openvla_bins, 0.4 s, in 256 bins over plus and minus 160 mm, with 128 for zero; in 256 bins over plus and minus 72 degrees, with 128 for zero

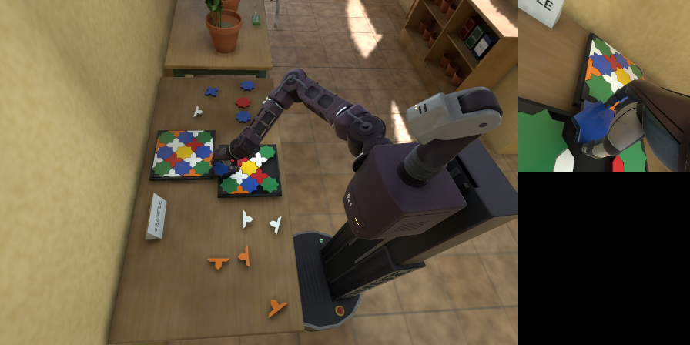R -151 -21 1101, -6 53 85, -94 -31 12, 38, tips 13 5 105, 12 72 105, 6 37 53, -8 36 48, -18 35 43. Base. Camera 979, 6 -53 -85

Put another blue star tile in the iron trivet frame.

137 124 139 128 128 129 74 128 121 130 127 136 130 128 128 128 128 128 127 128 128 128 128 128 128
